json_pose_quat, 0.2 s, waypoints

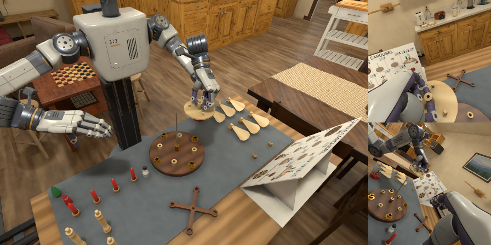R 516 -306 290, 19 36 -91, 43 80 41, 96, tips 15 -12 123, 21 106 124, 4 106 125, -13 107 122, -28 104 102. L 592 58 279, 6 -37 -93, -100 -9 -3, 5, tips 18 -32 106, 18 -60 108, 7 -45 64, -10 -42 57, -22 -41 52. Base. Camera 1019 -356 746, -57 46 -68, 61 79 2
{"right": {"position": [0.516, -0.306, 0.290], "rotation": [0.049, 0.237, 0.949, 0.203], "gripper": 0.096, "thumb": [0.015, -0.012, 0.123], "index": [0.021, 0.106, 0.124], "middle": [0.004, 0.106, 0.125], "ring": [-0.013, 0.107, 0.122], "little": [-0.028, 0.104, 0.102]}, "left": {"position": [0.592, 0.058, 0.279], "rotation": [0.118, 0.724, -0.662, 0.151], "gripper": 0.005, "thumb": [0.018, -0.032, 0.106], "index": [0.018, -0.060, 0.108], "middle": [0.007, -0.045, 0.064], "ring": [-0.010, -0.042, 0.057], "little": [-0.022, -0.041, 0.052]}, "base": [0.000, 0.000, 0.000]}

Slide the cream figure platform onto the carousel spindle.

{"right": {"position": [0.516, -0.306, 0.291]}, "left": {"position": [0.562, 0.021, 0.278], "rotation": [0.124, 0.695, -0.693, 0.146], "gripper": 0.000, "thumb": [0.018, -0.034, 0.105], "index": [0.019, -0.055, 0.106], "ring": [-0.010, -0.042, 0.058], "little": [-0.021, -0.041, 0.052]}}
